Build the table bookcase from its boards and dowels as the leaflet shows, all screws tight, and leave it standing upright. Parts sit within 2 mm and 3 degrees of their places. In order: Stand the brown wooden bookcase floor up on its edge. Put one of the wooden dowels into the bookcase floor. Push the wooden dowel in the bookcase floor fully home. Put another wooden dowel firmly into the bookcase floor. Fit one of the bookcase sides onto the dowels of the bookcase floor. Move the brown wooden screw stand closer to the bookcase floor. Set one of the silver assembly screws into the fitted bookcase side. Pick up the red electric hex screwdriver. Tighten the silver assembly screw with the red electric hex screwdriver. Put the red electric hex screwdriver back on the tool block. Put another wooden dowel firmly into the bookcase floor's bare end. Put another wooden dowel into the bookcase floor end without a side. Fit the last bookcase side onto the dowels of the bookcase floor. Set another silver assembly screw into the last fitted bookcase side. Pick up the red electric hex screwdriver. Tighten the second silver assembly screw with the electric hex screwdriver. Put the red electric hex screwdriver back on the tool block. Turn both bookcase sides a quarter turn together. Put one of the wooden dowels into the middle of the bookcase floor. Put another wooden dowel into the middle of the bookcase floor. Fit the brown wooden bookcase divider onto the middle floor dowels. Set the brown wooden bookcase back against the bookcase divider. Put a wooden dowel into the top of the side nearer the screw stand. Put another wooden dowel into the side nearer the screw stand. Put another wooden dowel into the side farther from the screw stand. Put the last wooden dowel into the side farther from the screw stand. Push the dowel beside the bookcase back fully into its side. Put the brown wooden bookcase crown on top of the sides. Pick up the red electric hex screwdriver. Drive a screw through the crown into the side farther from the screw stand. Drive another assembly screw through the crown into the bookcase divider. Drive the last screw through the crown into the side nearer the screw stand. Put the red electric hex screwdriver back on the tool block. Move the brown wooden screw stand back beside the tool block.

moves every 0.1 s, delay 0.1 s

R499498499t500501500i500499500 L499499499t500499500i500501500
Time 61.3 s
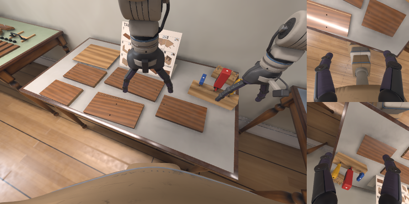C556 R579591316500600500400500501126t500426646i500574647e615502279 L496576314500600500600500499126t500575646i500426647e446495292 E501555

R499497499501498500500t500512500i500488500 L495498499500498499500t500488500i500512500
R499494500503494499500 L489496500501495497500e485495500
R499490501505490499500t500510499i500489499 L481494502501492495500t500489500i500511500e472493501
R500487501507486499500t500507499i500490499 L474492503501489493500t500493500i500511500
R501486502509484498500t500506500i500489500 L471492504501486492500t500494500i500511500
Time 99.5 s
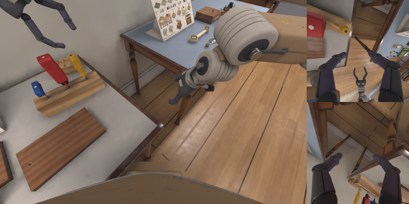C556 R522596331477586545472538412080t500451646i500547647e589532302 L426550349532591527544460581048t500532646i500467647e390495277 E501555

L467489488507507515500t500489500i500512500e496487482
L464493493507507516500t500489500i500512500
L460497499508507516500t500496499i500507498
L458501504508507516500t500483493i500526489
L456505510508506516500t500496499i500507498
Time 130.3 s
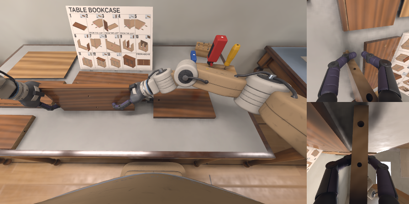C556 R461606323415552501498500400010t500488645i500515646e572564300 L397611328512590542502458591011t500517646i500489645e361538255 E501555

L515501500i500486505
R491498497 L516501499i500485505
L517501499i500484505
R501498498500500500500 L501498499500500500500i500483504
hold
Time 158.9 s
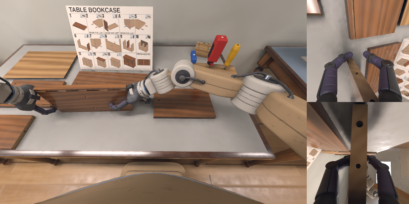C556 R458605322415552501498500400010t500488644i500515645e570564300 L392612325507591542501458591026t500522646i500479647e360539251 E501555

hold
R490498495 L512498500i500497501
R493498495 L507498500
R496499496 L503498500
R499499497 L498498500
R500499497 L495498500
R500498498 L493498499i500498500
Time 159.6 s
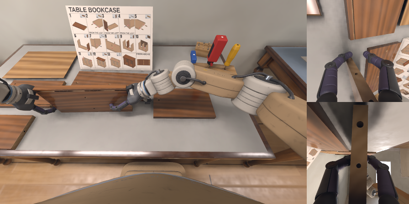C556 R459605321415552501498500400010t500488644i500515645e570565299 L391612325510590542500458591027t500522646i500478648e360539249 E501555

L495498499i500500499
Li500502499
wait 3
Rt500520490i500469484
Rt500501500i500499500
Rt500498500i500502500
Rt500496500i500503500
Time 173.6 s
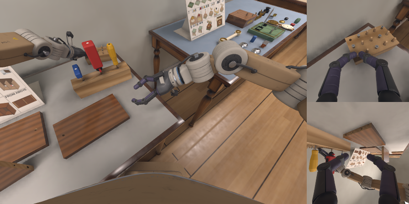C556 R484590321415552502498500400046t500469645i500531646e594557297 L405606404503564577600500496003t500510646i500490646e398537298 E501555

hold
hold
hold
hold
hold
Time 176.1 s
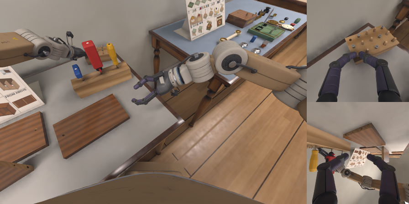C556 R484590321415552502498500400046t500469645i500531646e594557297 L405606404503564577600500496003t500510646i500490646e398537298 E501555

L501493498
R501498499 L501487498
R501497499 L501479498
R501496499 L501474496
R501496498 L501469488498498497500
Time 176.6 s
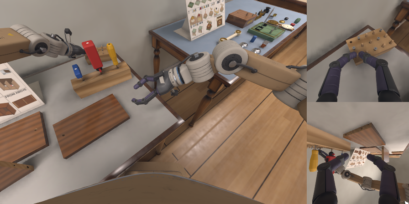C556 R484590321415552502498500400046t500469645i500531646e594557297 L405600404503564577600500496003t500510646i500490646e396532297 E501555

R501496498 L500466480495496494500
R501495499 L500464471492494491500
R501495499 L500463463490492488500
R500495499 L500463458490491487500
R500495499 L500466457489491487500
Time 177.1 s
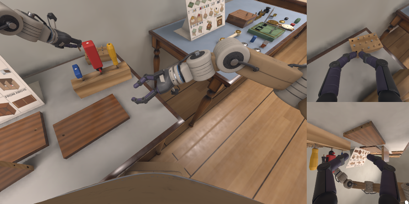C556 R484588321415552502498500400046t500469645i500531646e594556298 L404582390506571570599485507003t500509646i500490646e385518287 E501555

R501494499 L500469457489491487500
R501495499 L500472457489491487500
R501495499 L500474457488491486500
R501495499 L500477458488491486500
R501494499 L500480459488491487500
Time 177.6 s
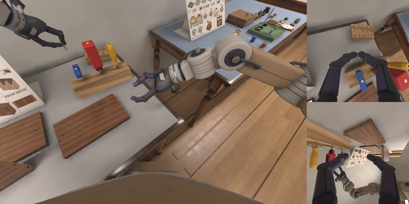C556 R484586321415552502498500400046t500469645i500531646e594555298 L404568368514581557590465528003t500510646i500490646e376511274 E501555

R501494499 L500482459489491487500e491494483
R501495499 L500485460489490486500e491495482
R501495498 L500488462489491487500
R501495498 L500490465488491487500
R501495499 L500492466488491486500
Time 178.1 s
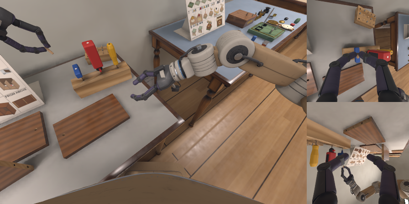C556 R484583321415552502498500400046t500469645i500531646e595553299 L404560347525585546573452549003t500509646i500490646e370510264 E501555

R501495499 L500495469489491486500e493501487
R501494499 L499496472489491486500e493502487
R501494499 L500498475489491487500
R501495499 L500501478489491487500
R501495499 L500503483489491487500e496505493
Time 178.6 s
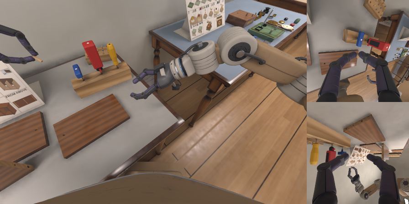C556 R484582321415552502498500400046t500469645i500531646e595552299 L403559333540585535550448570003t500509646i500490646e366514256 E501555

R501494499 L500504486490491487500e497504495
R501494499 L500506491490492487500
R501495499 L500508495490492487500
R501495499 L500510500490491487500
R501495499 L500511504490491487500
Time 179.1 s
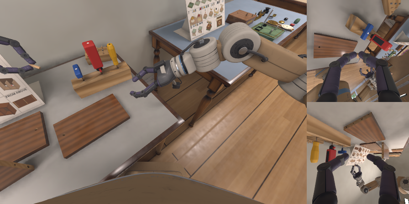C556 R484580322415552502498500400046t500469645i500531646e595551299 L403563328555579527525454585003t500509646i500490646e364518255 E501555

R501495498 L500512509491491488500
R501496498 L500512511492492489500
R501496499 L500509510493494491500
L501506507496496494500
L502502503498497497500
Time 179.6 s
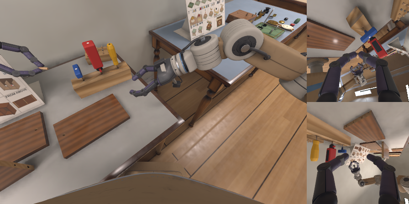C556 R484578321415552502498500400046t500469645i500531646e595550299 L403569333567571523505465594003t500509646i500490646e365520260 E501555

R501498498
hold
L501499499501500500500
hold
hold
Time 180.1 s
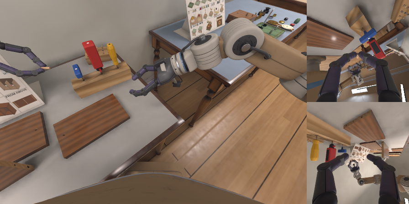C556 R484578321415552502498500400046t500469645i500531646e595550300 L403570334567570524502466594003t500509646i500490646e365521260 E501555

hold
hold
L501497499
R502499499 L502497499
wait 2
R501498499
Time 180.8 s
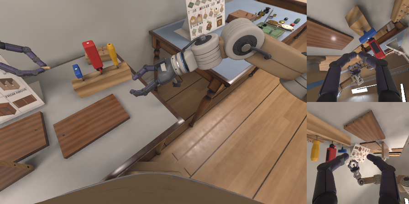C556 R485578321415552502498500400046t500469645i500531646e595550299 L403569334567570524502466594003t500509646i500490646e365521260 E501555

hold
R501496499 L501496499
R501489499e497496500 L501489499e502498507
R501481498e495492499 L501480498e502495510
R501475498e494486499 L501475498e503489510
R501475499e495484499 L502475498e504486510
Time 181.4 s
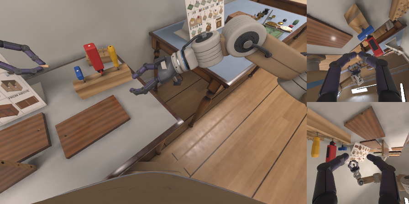C556 R485576322415552502498500400046t500469645i500531646e594552300 L403568334567570524502465594003t500509646i500490646e365524263 E501555

R501478499e495484499 L502478499e504486510
R501482499e496485498 L502481499e503485508
R501487499e496489498 L502487499e502486505
Re497497499
hold
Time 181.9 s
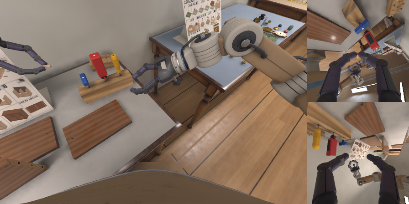C556 R485578323415552502498500400046t500469645i500531646e592555300 L403570335567570524502466594003t500509646i500490646e366527266 E501555

hold
hold
hold
B500500501
B498504509
B494509521
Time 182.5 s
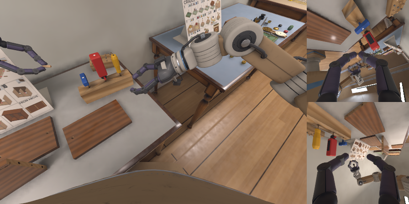C556 R485577323415552502498500400046t500469645i500531646e591555300 L403569335567570524503466594003t500510646i500490646e365527264 E501555

B491513533
B488518545
B485522555
B482526564
B481528570
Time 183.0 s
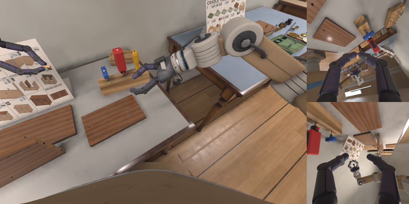C556 R485577323415552501498500400046t500469645i500531646e588555301 L403569335567570524502466594003t500510646i500490646e363527260 E501555

B479530576
B479531577
B478531579
B479529575
B480528571
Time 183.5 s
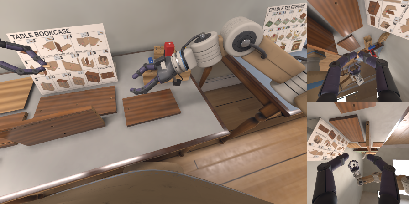C556 R485577323415553501498500400046t500469645i500531646e589555301 L404569335568570524502466594003t500510646i500490646e364527260 E501555

B482526565
B485523557
B488519547
B491514535
B494509522
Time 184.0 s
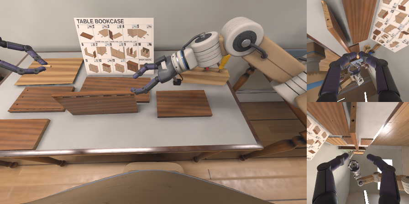C556 R485577323415553502498500400046t500469645i500531646e592555300 L404569336568570524502466594003t500509646i500490646e366527264 E501555

B497504510
hold
hold
hold
hold
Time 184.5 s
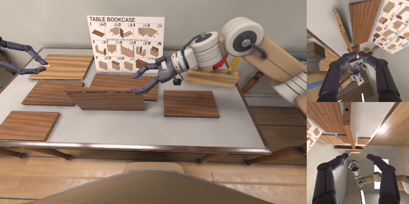C556 R485577323415552502498500400046t500469645i500531646e592555300 L404569335567570524502466594003t500510646i500490646e366527265 E501555

hold
hold
R511501503t500499500 L498506498
R521506507t500504500i500493499 L494515497e498503498
R527518509t500500501i500499500 L490524496500499501500e497503494
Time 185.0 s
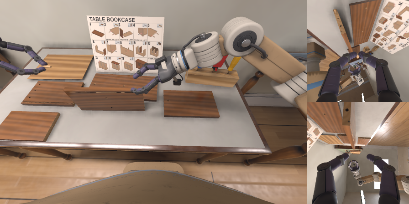C556 R488578324415552502498500400046t500468645i500531646e595555299 L402572335567570524503466594003t500510646i500490646e366528265 E501555

R529529510t500507499i500490498 L487530495e496505494
R526537509t500499501i500503501 L486533495500499501500
R521542508t500499500i500503501 L484535495
R516547505 L484535495500499502500
R512547503 L485534495
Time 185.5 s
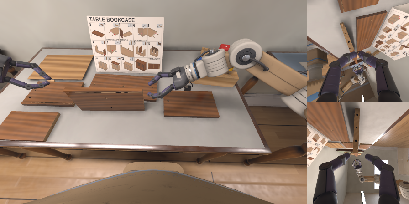C556 R500597329415552501498500400042t500470646i500528647e602564292 L394590333566571524502466594003t500510646i500490646e364532263 E501555

R509544502500500499500 L486531495
R505538501 L489527496501499501500
R499529500 L500517497
R494521499 L509509497
R491510499 L513502498
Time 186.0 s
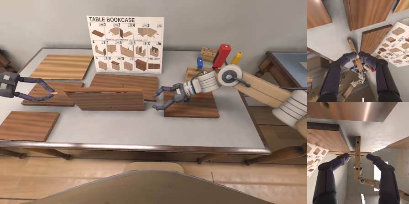C556 R502618330415553501499500400043t500470646i500530647e599572290 L390604332565572525502466594003t500510646i500490646e364537262 E501555

R491503499 L511500499
R494499499 L507498499
hold
hold
hold
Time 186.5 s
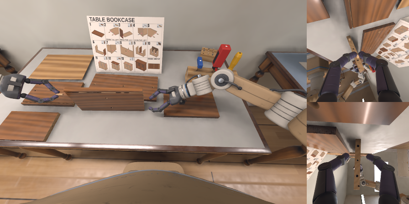C556 R499620331415553501499500400043t500470646i500530647e597572291 L394605332565572525501466594003t500510646i500490646e363537260 E501555

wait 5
R500498499 L500499498
hold
R500499499
hold
hold
R491498499
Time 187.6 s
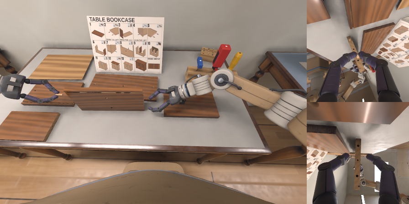C556 R498620331415553501499500400043t500470646i500530647e597572291 L393605332565572525501466594003t500510646i500490646e363537260 E501555

R481498499
R473498499
R470499499501500500500
R470499499
R473498499
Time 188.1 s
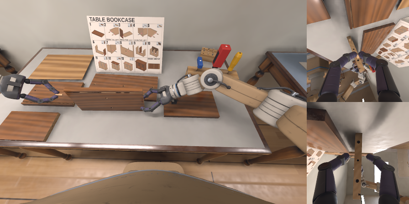C556 R486620331415553501499500400043t500470646i500530647e585573294 L393605332565572525501466594003t500510646i500490646e363537260 E501555

R477498499500500500500
R480499499
R483498499
R487498499
R491498499
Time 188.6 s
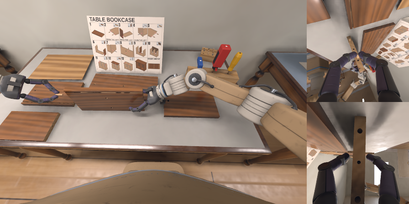C556 R474620331415553501499500400043t500470646i500530647e576573296 L393605332565572525501466594003t500510646i500490646e363537260 E501555

R494498499
R497499499
hold
hold
hold
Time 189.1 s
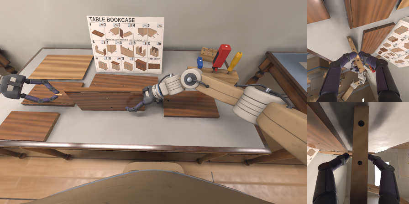C556 R472620331415553501499500400043t500470646i500530647e574573296 L393605332565572525501466594003t500510646i500490646e363537260 E501555

Rt500505500i500495500
hold
Ri500495500
Rt500505500i500495500
Ri500495500
Rt500505500i500495500
